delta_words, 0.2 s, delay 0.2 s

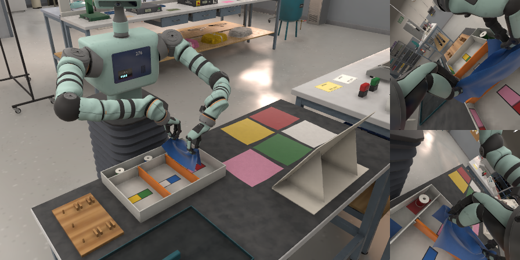R -92 703 1165, 3 100 1, 76 -3 64, 0, tips 13 38 103, 19 45 105, 4 40 103. L -7 701 1063, -2 100 -1, 77 2 64, 0, tips 12 -32 103, 17 -44 105, 3 -46 104. Base. Camera 856, 0 50 87, 100 0 0

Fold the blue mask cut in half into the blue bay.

R left 41 near 34 tipaway 0t502511495i498490496m499498499 L left 40 near 34 tipaway 0t502487495i500510496m500502499 B500500500
